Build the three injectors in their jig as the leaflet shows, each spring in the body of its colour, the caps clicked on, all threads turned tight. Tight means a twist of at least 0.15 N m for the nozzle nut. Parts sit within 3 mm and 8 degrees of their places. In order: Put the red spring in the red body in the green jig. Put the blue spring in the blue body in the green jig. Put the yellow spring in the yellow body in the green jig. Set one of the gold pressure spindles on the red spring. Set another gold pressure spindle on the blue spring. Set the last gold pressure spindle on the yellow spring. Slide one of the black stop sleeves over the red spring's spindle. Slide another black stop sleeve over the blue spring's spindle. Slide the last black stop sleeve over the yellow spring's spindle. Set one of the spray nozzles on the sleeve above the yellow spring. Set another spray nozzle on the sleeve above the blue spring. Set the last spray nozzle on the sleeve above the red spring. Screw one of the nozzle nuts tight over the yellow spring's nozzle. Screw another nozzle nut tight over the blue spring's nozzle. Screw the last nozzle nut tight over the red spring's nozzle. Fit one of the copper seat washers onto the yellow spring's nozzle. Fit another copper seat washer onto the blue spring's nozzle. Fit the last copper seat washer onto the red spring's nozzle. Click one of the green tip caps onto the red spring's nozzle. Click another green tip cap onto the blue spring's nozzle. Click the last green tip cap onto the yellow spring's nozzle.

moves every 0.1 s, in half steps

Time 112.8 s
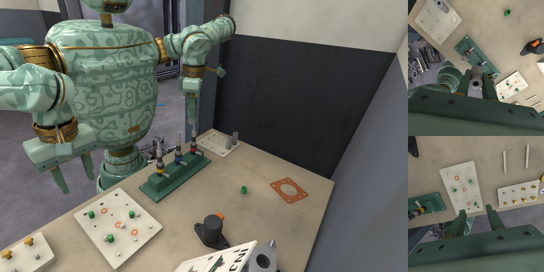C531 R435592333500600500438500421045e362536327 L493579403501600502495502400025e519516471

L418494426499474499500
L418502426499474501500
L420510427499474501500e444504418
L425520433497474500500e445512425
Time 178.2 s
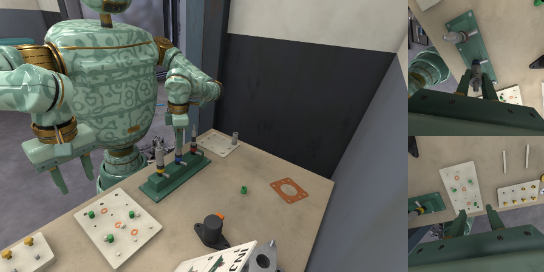C531 R434592333500600500438500421045e362536327 L483607399500600500525500403025e513576461

hold
hold
L500500503500500500500
hold
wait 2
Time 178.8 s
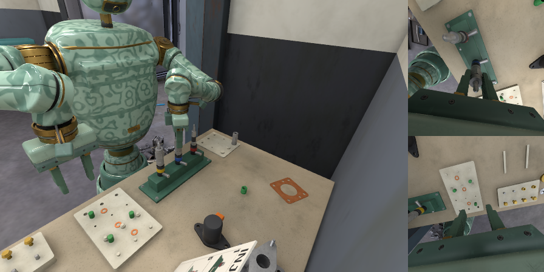C531 R435592333500600500438500421045e362536327 L483607399500600500525500403025e513576460

L501500501
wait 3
L501500501500500500511
hold
hold
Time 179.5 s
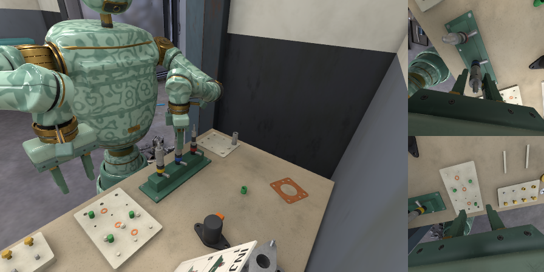C531 R435592333500600500438500421045e362536327 L484607399500600500525500403036e513576461

L496498501
L496494501500490500500
L499476501500452500500
L503454503501412499500
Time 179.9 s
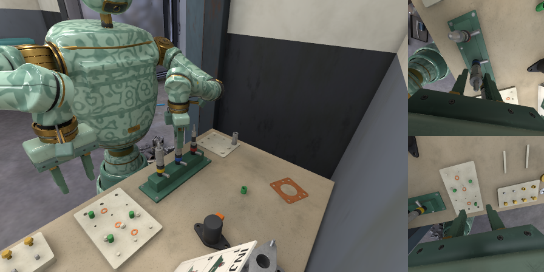C531 R435592333500600500438500421045e362536327 L484605399500600500538500408036e514573460

L503430503501392499500
L503414503500386500500e527388499
L512416513500388500500e524394513
L528430526500388500500
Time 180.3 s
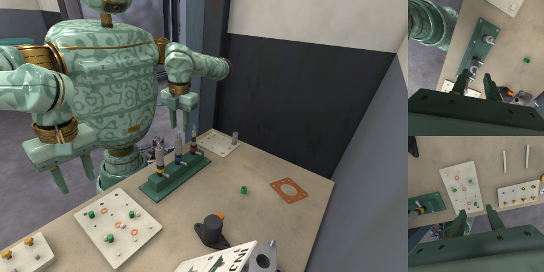C531 R435592333500600500438500421045e362536327 L485589400501600500593499465036e520550461

L546458545500388500500
L559484557499388501500
L564508561500388503500
L565520560501388501500
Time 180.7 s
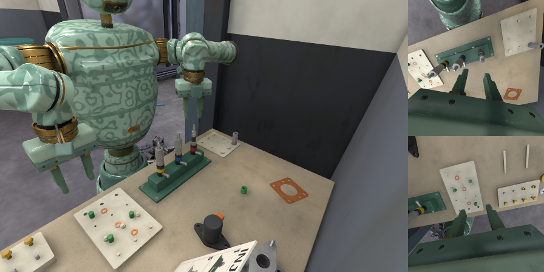C531 R435592333500600500438500421045e362537327 L496585411501600500590500544036e526538476

L564528561503388500500
L562532560501388499500
L561536558500388500500
L559536557500390500500
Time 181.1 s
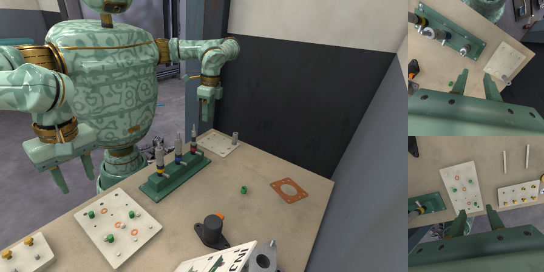C531 R435592333500600500438500421045e362537327 L510591424500600500528500596036e529536493

L559540557501388501500
L558542555501388501500
L559544554501388499500
L559544554501388499500
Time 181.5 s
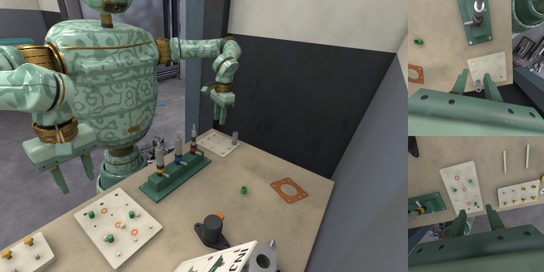C531 R435592333500600500438500421045e362537327 L520599434500600500458500591036e529538506

L557546554500388500500
L557548554500388500500
L555548552501390499500
L554550551501388499500
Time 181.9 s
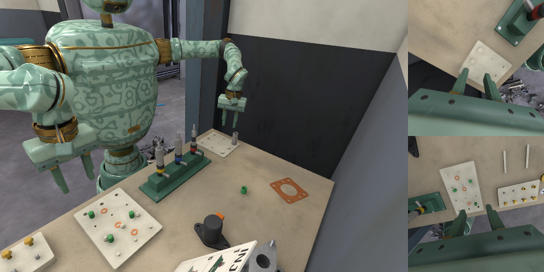C531 R435592333500600500438500421045e362537327 L534611447500600501402500521036e527541517

L548550548500388500500
L541546541500388500500
L529534528500390500500
L517522515500398500500
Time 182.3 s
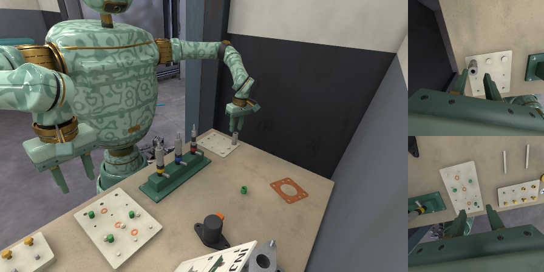C531 R435592333500600500438500421045e362537327 L543620455500600501418500443036e526544521

L506510506500438500500
hold
hold
hold
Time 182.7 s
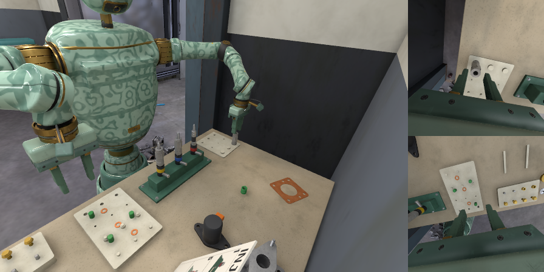C531 R435592333500600500438500421045e362537327 L544622456499600501437500422036e526544522

L499506501
L499516501501500499500
L499526501
L500530500
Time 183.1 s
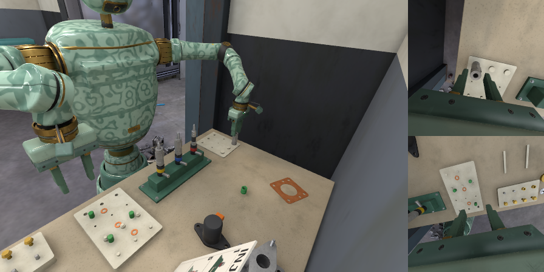C531 R435592333500600500438500421045e362537327 L544626456500600501437501422036e526545521

L500530500
L499528501
L499524501
L500518500
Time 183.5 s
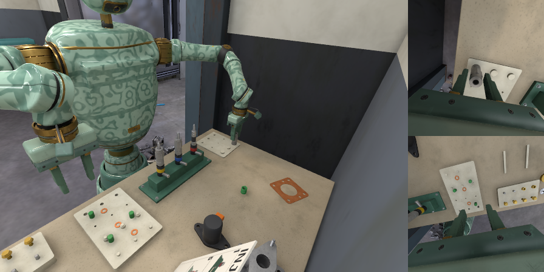C531 R435592333500600500438500421045e362537327 L544632456500600501437501422036e527548519

L500508500
hold
hold
L499498501499500499464
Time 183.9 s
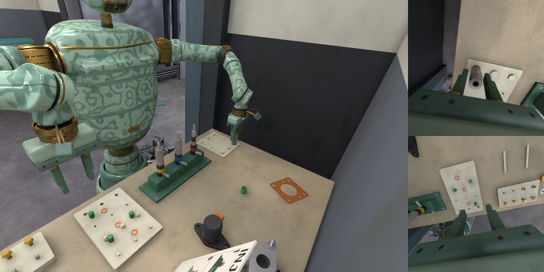C531 R435592333500600500438500421045e362537327 L544632456500600501437501423036e527548519

hold
L500500500500500500500
hold
R501502501500500500483 L500496500
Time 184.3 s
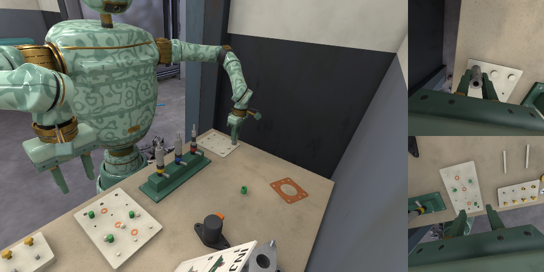C531 R435592333500600500438500421045e362536327 L544632456500600501437501423025e527548519

R507510502 L500478500
R517524500 L497454500500498500500e498474507
R531546501 L486432491500486500500
R544566503 L475418480500474500500
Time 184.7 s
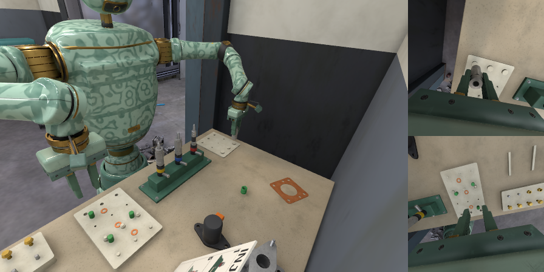C531 R440599333500600500438500421028e366538326 L542622455501600501442501418025e526544521

R552578503 L460414466500470500500
R555582503 L449416458500468500500
R554584501 L440422452501468501500
R554584501 L436426447501466501500
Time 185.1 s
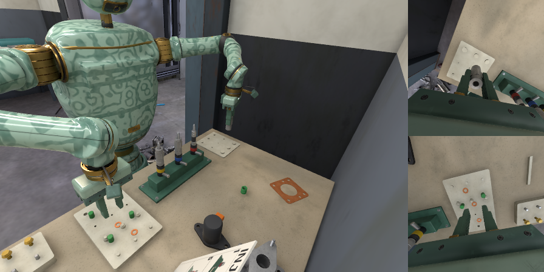C531 R450614334500600500438500421028e379545325 L533607447501600501460501408025e527535516

R552582503 L433430445500466500500
R545576501 L432434443499468501500
R532560502 L428436442499468501500
R517538500 L428442442500468500500
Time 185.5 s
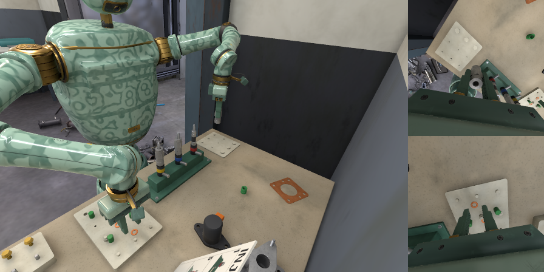C531 R460631334500600500438500421028e390553327 L517591433501600501486501401025e526524505

R506518500 L425446442500468500500
L424450440499468501500
L424462437499468501500
L428476442499468501500
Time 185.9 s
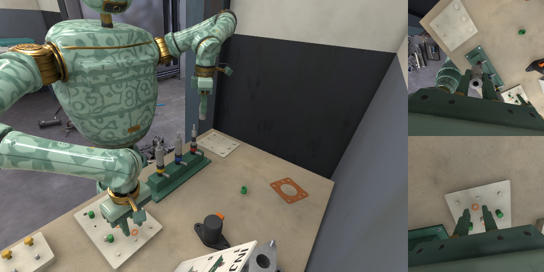C531 R460633334500600500438500421028e391554327 L504583422501600501507501400025e522512489

L449496458499468501500
L472512477499470501500
L490514493500480500500
R501498501
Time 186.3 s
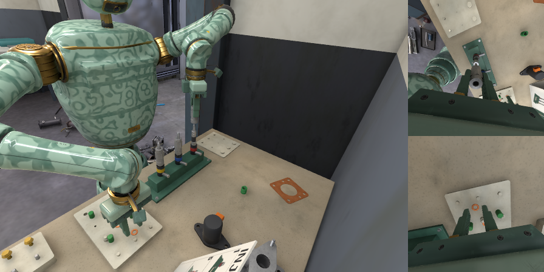C531 R460633334500600500438500421028e391554327 L496584416501600501528501404025e518508480

hold
hold
L501502501
L501508501
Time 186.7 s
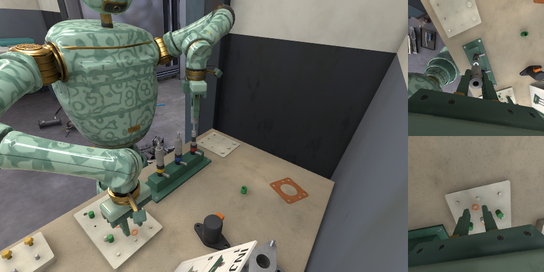C531 R460633334500600500438500421028e391554327 L497585416501600501528501404025e518508480

L500522500
L499532501
L499538501
L500538500
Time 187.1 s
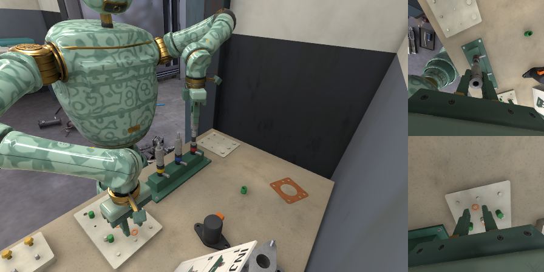C531 R460633334500600500438500421028e391554327 L496591416501600501528501404025e520511479

L499538501
L499536501
L499536501
L500536500
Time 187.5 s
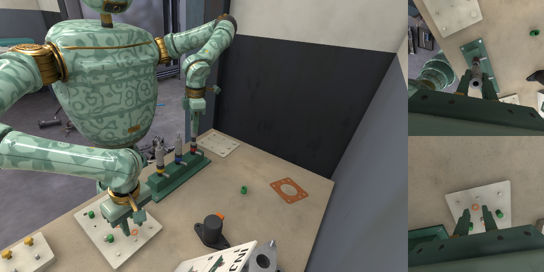C531 R460633334500600500438500421028e391554327 L496599416501600501528501404025e521516477

L500530500
L499520501
L499510501
hold
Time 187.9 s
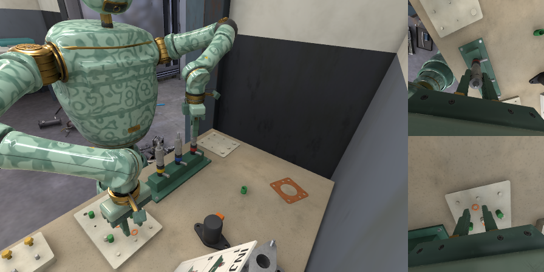C531 R460633334500600500438500421028e391554327 L497604416501600501528501404025e522519475

hold
hold
L499500501500500500505
L500502503
L500506503
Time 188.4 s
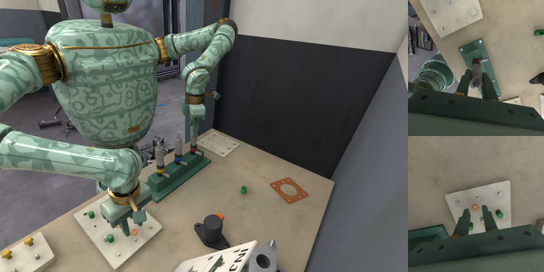C531 R460633334500600500438500421028e391554327 L497605416501600501527501404025e522519475

L499508501
L500508500
L500506500
hold
